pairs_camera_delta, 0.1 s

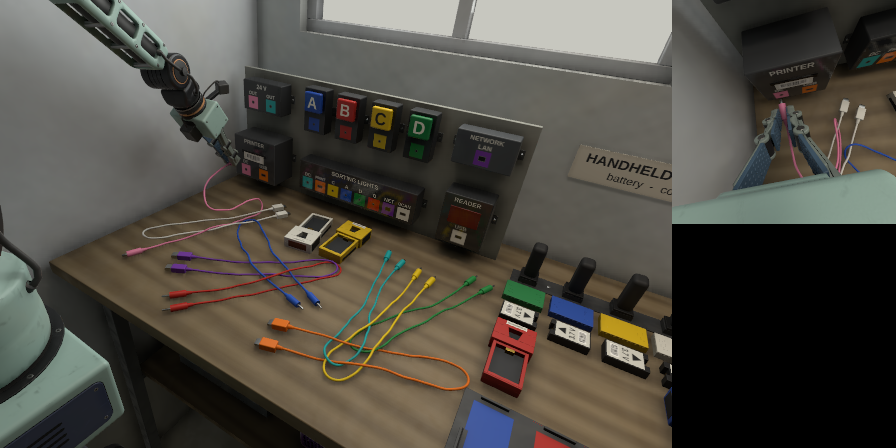R -268 -169 993, 19 43 88, 89 30 -34, 11. Base. Camera 1307, 8 -85 -52

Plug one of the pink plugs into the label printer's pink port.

position x=+3 y=+3 z=+9 rotation rx=+1.1 ry=+0.8 rz=-0.2 grip=-11 | base forward=+0 left=+0 turn_left=+0.0
